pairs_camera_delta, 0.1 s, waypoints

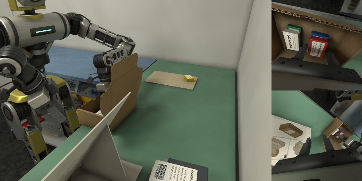R -233 69 626, 32 66 68, -39 -56 73, 40. L -101 65 935, 21 92 32, 46 -39 80, 60. Base. Camera 511, 0 -90 -44

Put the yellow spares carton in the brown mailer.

R: position x=+0 y=+0 z=+1 | L: position x=-1 y=-32 z=-6 rotation rx=+0.0 ry=+0.0 rz=-0.1 grip=-1 | base forward=+0 left=+0 turn_left=+0.0
